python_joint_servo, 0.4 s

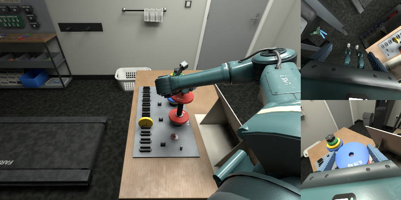R joints 89 66 -112 103 -156 98 119, 483 -532 285, 29 -87 -40, -95 -31 -1, 95. L joints 126 23 -115 63 123 -97 34, 547 179 496, 0 0 -100, 0 -100 0, 110. Torso joints 499. Base. Head -36 39. Camera 99 -51 658, 63 -46 -63, -59 -81 0
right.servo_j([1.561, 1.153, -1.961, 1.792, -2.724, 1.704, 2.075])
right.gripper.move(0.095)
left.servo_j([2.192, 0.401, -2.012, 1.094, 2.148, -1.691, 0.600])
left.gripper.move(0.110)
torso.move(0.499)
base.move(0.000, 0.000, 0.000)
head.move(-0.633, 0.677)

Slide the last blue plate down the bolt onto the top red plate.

right.servo_j([1.542, 1.144, -1.964, 1.786, -2.733, 1.701, 2.094])
right.gripper.move(0.085)
left.servo_j([2.194, 0.405, -2.012, 1.099, 2.148, -1.690, 0.601])
